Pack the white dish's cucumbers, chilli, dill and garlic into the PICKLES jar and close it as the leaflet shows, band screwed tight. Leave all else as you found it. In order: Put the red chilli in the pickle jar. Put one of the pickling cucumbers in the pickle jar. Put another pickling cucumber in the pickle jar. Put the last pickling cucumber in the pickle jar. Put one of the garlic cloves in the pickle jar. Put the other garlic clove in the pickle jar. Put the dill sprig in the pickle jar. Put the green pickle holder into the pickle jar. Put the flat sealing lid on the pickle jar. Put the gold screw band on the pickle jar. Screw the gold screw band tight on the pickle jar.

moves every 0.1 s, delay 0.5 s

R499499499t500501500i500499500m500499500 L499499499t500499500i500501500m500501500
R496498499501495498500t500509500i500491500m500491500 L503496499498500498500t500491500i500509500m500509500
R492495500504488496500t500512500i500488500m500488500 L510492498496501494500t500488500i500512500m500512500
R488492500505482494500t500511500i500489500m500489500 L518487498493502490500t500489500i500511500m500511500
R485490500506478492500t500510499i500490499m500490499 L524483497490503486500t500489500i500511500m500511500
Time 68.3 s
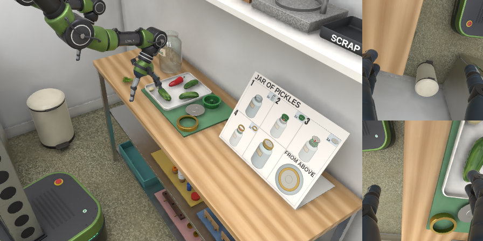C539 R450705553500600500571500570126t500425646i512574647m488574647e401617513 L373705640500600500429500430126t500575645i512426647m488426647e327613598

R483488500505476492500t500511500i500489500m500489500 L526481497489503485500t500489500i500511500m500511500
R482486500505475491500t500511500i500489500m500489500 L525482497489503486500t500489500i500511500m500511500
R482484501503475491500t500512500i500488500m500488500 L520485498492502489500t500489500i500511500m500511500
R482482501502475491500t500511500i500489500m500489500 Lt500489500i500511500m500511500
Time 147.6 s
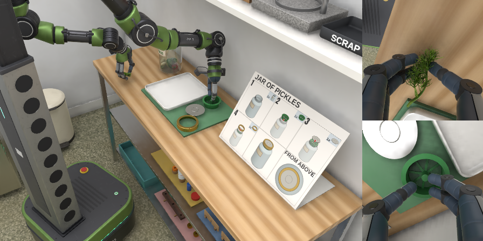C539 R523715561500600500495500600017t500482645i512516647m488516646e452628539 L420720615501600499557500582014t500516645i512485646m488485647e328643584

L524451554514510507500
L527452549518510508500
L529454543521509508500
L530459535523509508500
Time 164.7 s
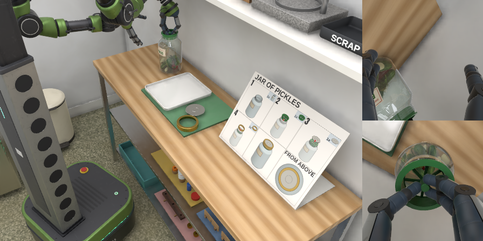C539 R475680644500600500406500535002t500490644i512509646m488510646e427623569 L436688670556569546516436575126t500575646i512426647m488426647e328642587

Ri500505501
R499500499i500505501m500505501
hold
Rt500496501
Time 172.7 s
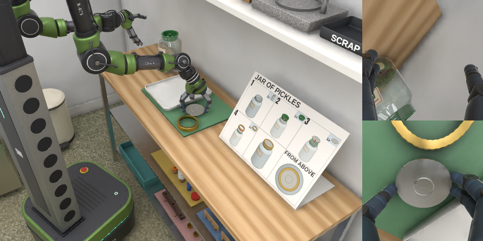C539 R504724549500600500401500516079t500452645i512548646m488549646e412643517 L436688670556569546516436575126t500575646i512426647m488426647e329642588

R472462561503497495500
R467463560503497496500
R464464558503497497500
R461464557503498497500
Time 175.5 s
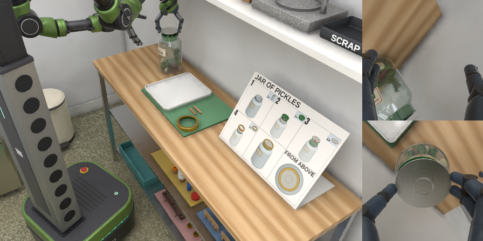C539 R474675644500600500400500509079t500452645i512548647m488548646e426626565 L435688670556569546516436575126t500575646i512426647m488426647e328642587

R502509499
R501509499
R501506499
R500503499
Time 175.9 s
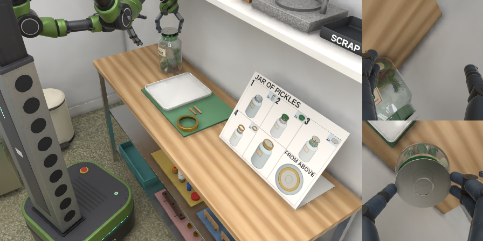C539 R474675644500600500400500509079t500452645i512548647m488548646e426626565 L436688670556569546516436576126t500575646i512426647m488426647e328642587

hold
hold
hold
R499501499
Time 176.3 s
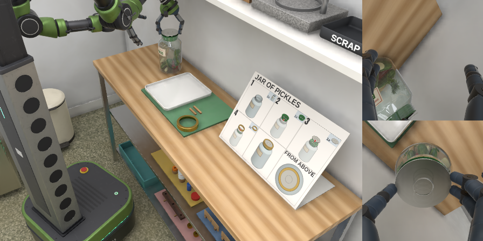C539 R474677644500600500400500509079t500452645i512548647m488548647e426626565 L435688670556569546516436575126t500575646i512426647m488426647e328642587

R499501498t500505500i500496500m500495500
Rt500502500i500499500m500498500
Rt500499500i500501500m500501500
Rt500498500i500502500m500502500
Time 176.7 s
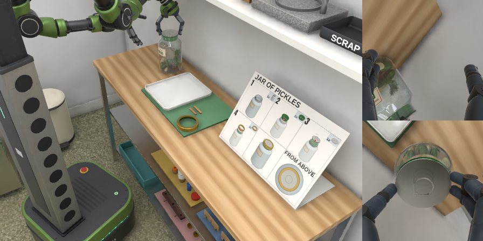C539 R474678644500600500400500509079t500452645i512548646m488548646e426626565 L435688670556569546516436575126t500575646i512426647m488426647e328642588

Rt500496500i500503500m500503500
Rt500495500i500504500m500504500
Rt500494500i500505500m500506500
Rm500504500
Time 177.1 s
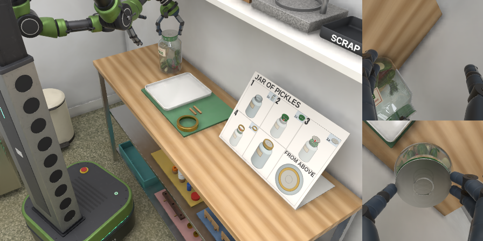C539 R474678644500600500400500509079t500452645i512549646m488549646e426626565 L435688670556569546516436576126t500575646i512426647m488426647e328642588

Ri500502500m500502500
hold
hold
hold
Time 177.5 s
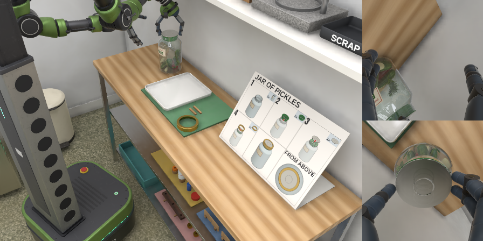C539 R474679644500600500400500509086t500448645i512551646m488552646e426626565 L436688670556569546516436575126t500575646i512426647m488426647e328642588

hold
hold
hold
hold
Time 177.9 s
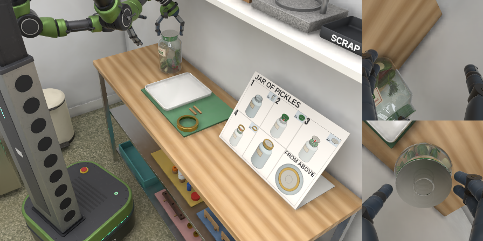C539 R474679644500600500400500509093t500444645i512555646m488555646e426626565 L436688670556569546516436575126t500575646i512426647m488426647e328642587

hold
hold
R500490498 L504501492495499495500
R499481496 L509502485489498489500
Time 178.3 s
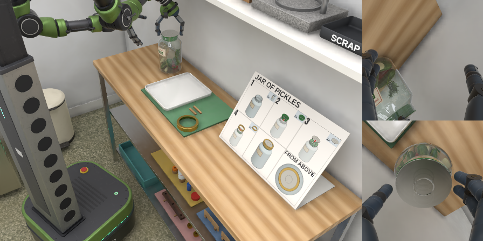C539 R474679644500600500400500509093t500444645i512555646m488555646e426626565 L436688670556569546516436575126t500575646i512426647m488426647e328642587

R495478483501498497500 L513503477485497485500
R491483467501497495500t500496500i500504500m500503500 L515504473483497483500
R488496449501496495500 L516504469482497483500
R488507436 L517504466482497483500
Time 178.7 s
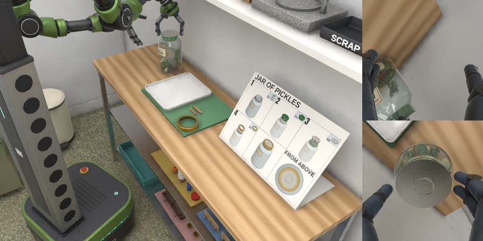C539 R474679644500600500400500509093t500444645i512555646m488555646e426626565 L436688670556569546516436575126t500575646i512426647m488426647e328642587

R491517429500498500500 L518504465482497483500
R496522426 L518505465482497483500
R503525427499499502500 L519505467482497483500
R508526427499499502500 L520506468482497483500
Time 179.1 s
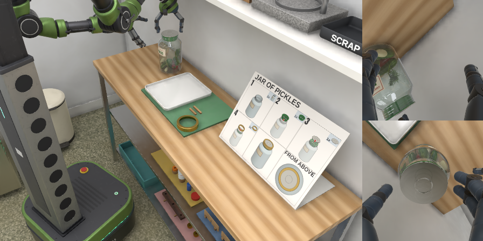C539 R473673640502600500400502508094t500444645i512555647m488556646e424629561 L439689664564566539506445583126t500575646i512426647m488426647e328642587

R513526428499500502500 L521506471481497483500
R517526429499500502500 L522507475481497483500
R521526430 L522508482482498484500
R524526430499500501500 L522509489484498486500
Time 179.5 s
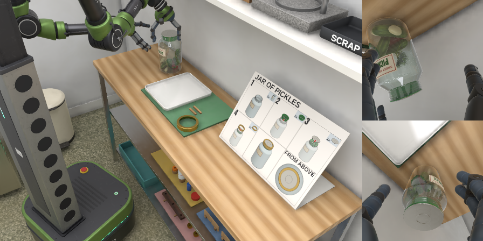C539 R471676623504600501400504505100t500441646i512558647m488558647e418638542 L444690655574561530496460592126t500575646i512426647m488426647e328642586

R526525431499501501500 L516506494489499491500
R527524431 L509504497
R526524431 L503501499497500498500
R524524430
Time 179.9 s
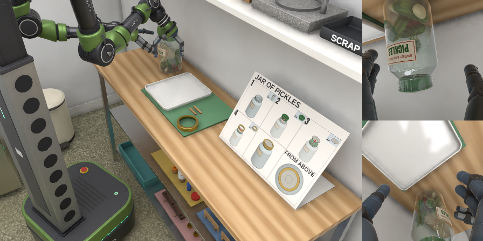C539 R475685597502600501400502505100t500441646i512558647m488558647e413642524 L452692644585549521486483598126t500575646i512426647m488426647e330642586

R522524429499500500500
R520524429
R517525428
R514526429
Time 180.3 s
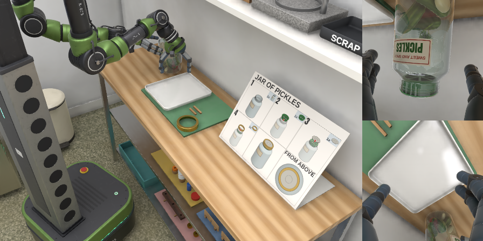C539 R483693576500600500400500505100t500441646i512558647m488558647e407643514 L458694641590541516483499599126t500575646i512426647m488426647e335642588

R509528433
R506529440500501499500
R503527454
R501524468
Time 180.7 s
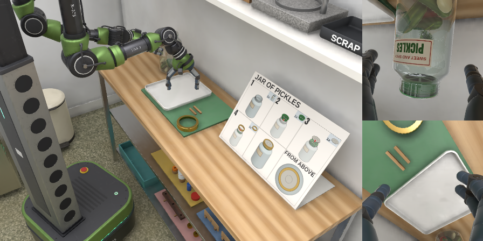C539 R491701554499600500400499505100t500441646i512558647m488558647e400643510 L459694641590540515483500599126t500575646i512426647m488426647e335642588

R499516482500500499500
R499509491
hold
hold
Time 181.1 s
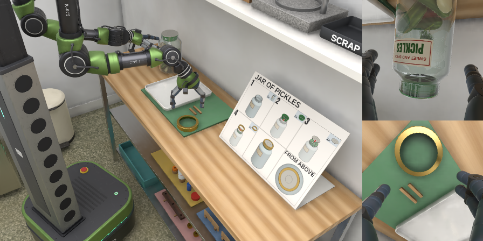C539 R496710533499600500400499505100t500441646i512558647m488558647e396642511 L459694641590541515483500599126t500575646i512426647m488426647e335642588

hold
hold
hold
hold
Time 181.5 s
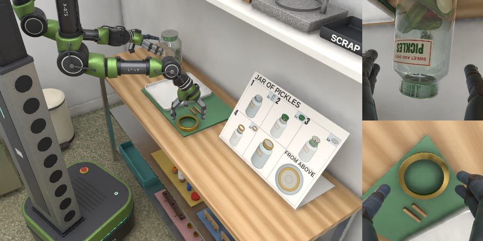C539 R496716525499600500400499506100t500441646i512558647m488558647e395642512 L459694641590541515483500599126t500575646i512426647m488426647e335642588

R498509500
R498518501
R498522501
R499519501
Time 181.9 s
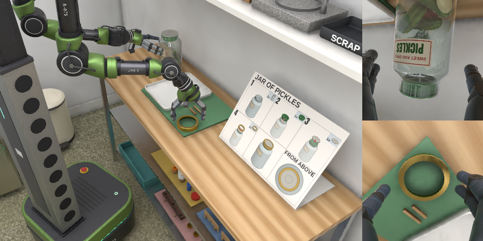C539 R496717525500600500400500506100t500441646i512558647m488558647e395642512 L459694642590541515483500599126t500575646i512426647m488426647e335642588

R499512500
hold
hold
Rt500504500i500496500m500496500
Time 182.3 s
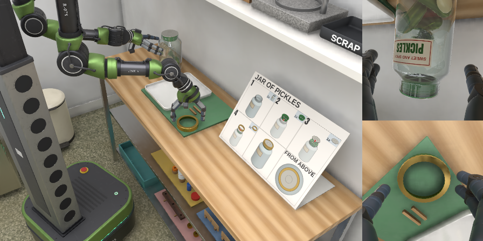C539 R496719525500600500400500506100t500441646i512558647m488558647e396642512 L459694641590541515483500599126t500575646i512426647m488426647e335642588

Rt500512500i500488500m500488500
Rt500512500i500488500m500488500
Rt500502500i500498500m500498500
Rt500506500i500496500m500495500
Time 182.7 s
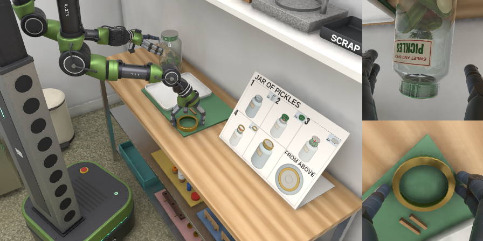C539 R496724525500600500400500506100t500441646i512558647m488558647e397642513 L459694642590541515483500599126t500575646i512426647m488426647e335642588

Rt500513500i500491500m500490500
Rt500518499i500487500m500487500
Rt500517500
Rt500519499i500484500m500483500
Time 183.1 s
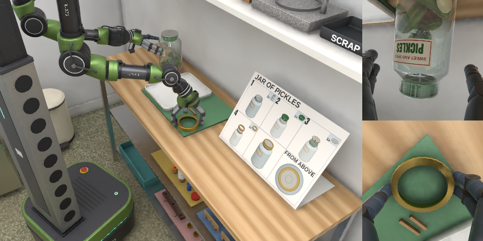C539 R496724525500600500400500506086t500448645i512551646m488551646e397642513 L459694641590541515483500599126t500575646i512426647m488426647e335642588

hold
hold
hold
hold
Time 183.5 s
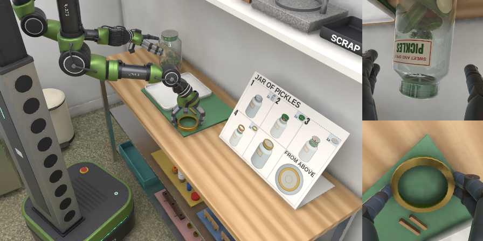C539 R496724525500600500400500506084t500449645i512551646m488551646e397642513 L459694641590541515483500599126t500575646i512426647m488426647e335642588

R499490500 L509503501
R499480502500499500500 L519508502
R501470515500495500500 L530512504
R502467532499490500500 L533514505
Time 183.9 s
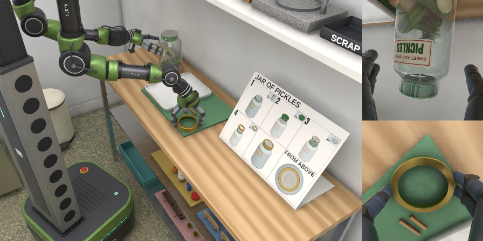C539 R496724525500600500400500506083t500450645i512550646m488550646e397642513 L459694641590541515483500599126t500575646i512426647m488426647e335642588

R501467548499487499500 L530513505
R498468559500487499500 L524511504t500496500i500504500m500504500
R494469564501488498500 L514506502t500488500i500512500m500512500
R489469566502489498500 Li500512500
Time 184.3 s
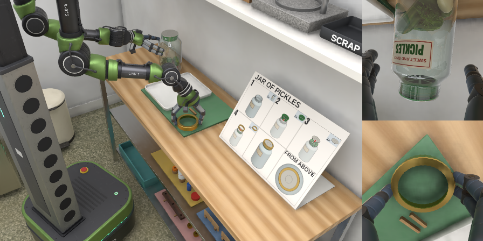C539 R496722525500600500400500506083t500450645i512550646m488550646e396642512 L461695642590540515483500599126t500575646i512426647m488426647e338641589

R485469565502489498500 L501500500t500491500i500511500m500511500
R481468564503489498500 Lt500498502i500500501m500500501
R478467563503489498500 Lt500491504i500505503m500505503
R476467562504489497500 Lt500483505i500510504m500511504
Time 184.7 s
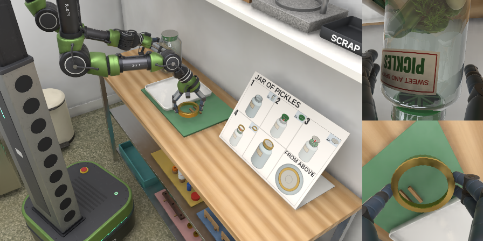C539 R496712537501600499400500494083t500450645i512550646m488550646e397642511 L471700643590540515483500599126t500574646i512427647m488427647e350637593

R474467561504489497500 Lt500482504i500513503m500513503
R472467560505489497500 Lt500483503i500514503m500514503
R471467558505489497500 Li500514502
R470466558505489496500
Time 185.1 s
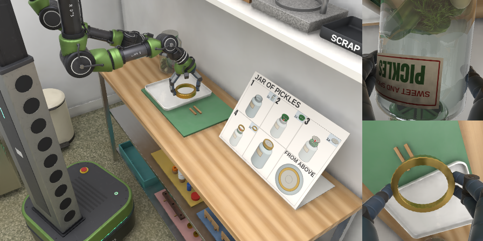C539 R493703558503600500402503482083t500450645i512550646m488550646e400642510 L473701644590540515483500599116t500568645i512435646m488434646e353636594

R470466557505488496500
R470466558505488495500
R472467559506487495500
R474469561505486495500
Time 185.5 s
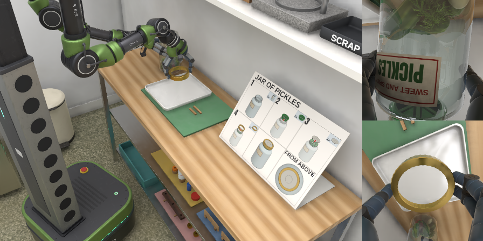C539 R485692577506600504405507471083t500450645i512550646m488550646e402643510 L472700644590541515483500599115t500566647i512434648m488434647e353636594

R480472564504485495500
R487475566503484495500
R497482568500484497500
R506488568497483499500
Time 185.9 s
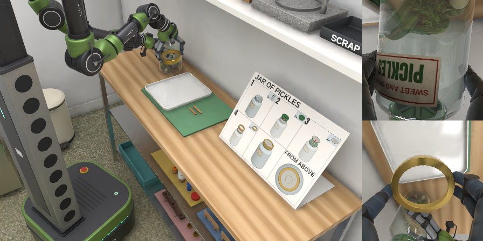C539 R476682595510599510409513460083t500450645i512550646m488550646e406643512 L472700644590541515483500599115t500566646i512434647m488434647e353636594

R514496564492483503500
R517502556489484506500
R515506543487486509500
R510507531487489510500
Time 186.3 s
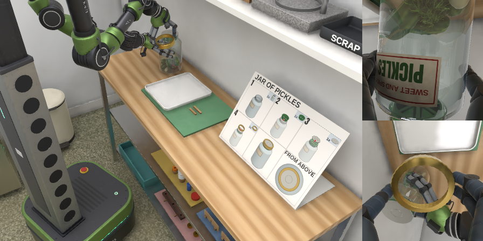C539 R469673615514598516418520447083t500450645i512550646m488550646e410643521 L472700644590540515483500599115t500566646i512434647m488434647e353636594

R505505518491492508500
hold
hold
hold
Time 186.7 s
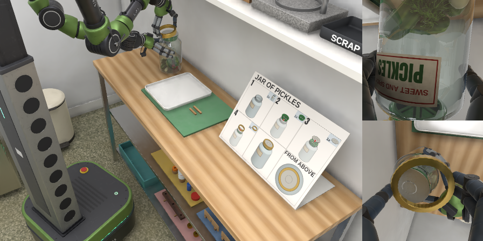C539 R472671636510599512429515432083t500450645i512550646m488550646e419638541 L472700644590541515483500599115t500566646i512434647m488434647e353636594

hold
hold
hold
hold
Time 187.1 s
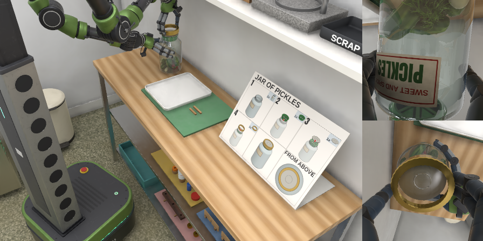C539 R474673644500600500435501424083t500450645i512550646m488550646e425632553 L472700644590540515483500599114t500566647i512434647m488434647e353636594

R499501499
R499502500
R499504500
R499506500
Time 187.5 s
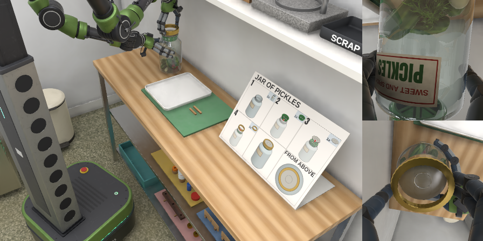C539 R474673644500600500436500423083t500450645i512550646m488550646e426632553 L472700644590540515483500599114t500566646i512434647m488434647e353636594

R499507499
R499508499
R499508499
R500507499
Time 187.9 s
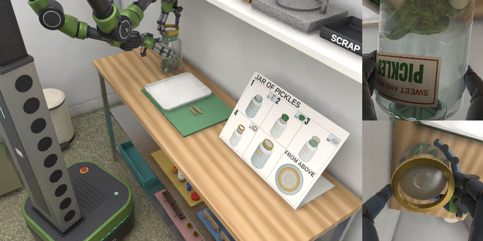C539 R474674644500600500436500423083t500450645i512550646m488550646e426632553 L472700644590540515483500599114t500566646i512434647m488434647e353636594

R500507499
R500507499
hold
hold
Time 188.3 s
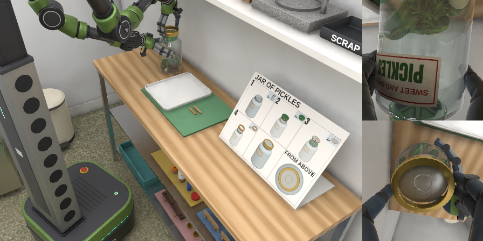C539 R474676644500600500436500423083t500450645i512550646m488550646e425632553 L472700644590540515483500599114t500566646i512434647m488434647e353636594

hold
hold
hold
R499502499500504499500
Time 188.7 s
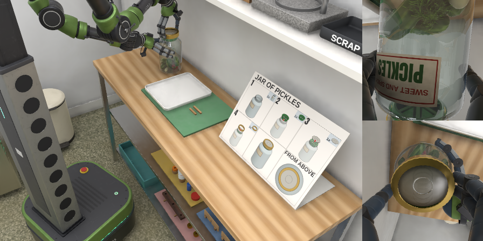C539 R474678644500600500436500423083t500450645i512550646m488550646e425633553 L472700644590540515483500599114t500566646i512434647m488434647e353636594

R499502499500521499500 Lt500474503i500522503m500523503
R499502499500542500500t500517500i500485500m500484500 Lt500466502i500529503m500529503
R499502499500559500500 Lt500465502m500529503
R499502500500567499500i500486500m500485500 Lt500465501i500530502m500530502
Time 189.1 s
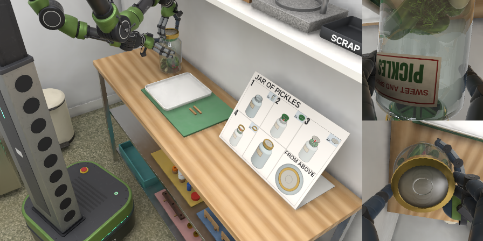C539 R474679644499600500436500423083t500450645i512550646m488550646e425632553 L472700644590540515483500599114t500566646i512434647m488434647e353636594

R499502500500570498500 Li500531503
R499501500500571498500
R499501500500571499500
R500501500500572499500
